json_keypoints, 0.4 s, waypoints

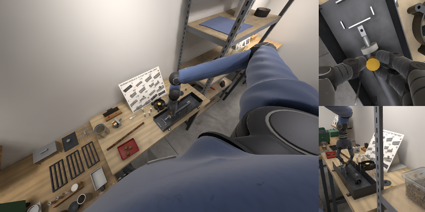R 523 -327 928, 0 0 -100, 97 -24 0, 14, tips 0 -20 176, 15 16 177, -15 16 178. Base. Head -24 55. Camera 122 -38 1726, 52 -23 -82, -41 -91 0
{"arm": {"points": [523.4, -326.8, 1048.0, 506.6, -323.3, 928.0, 539.6, -331.5, 927.9], "thumb": [0.0, -20.3, 176.4], "index": [15.2, 16.0, 177.2], "middle": [-15.2, 16.5, 177.6]}, "base": [0.0, 0.0, 0.000], "head": [-0.417, 0.957]}

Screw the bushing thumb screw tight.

{"arm": {"points": [523.1, -326.2, 1047.6, 499.9, -321.2, 927.6, 545.8, -332.5, 927.6], "thumb": [0.0, -28.0, 176.5], "index": [15.2, 24.5, 177.2], "middle": [-15.2, 25.9, 177.6]}}
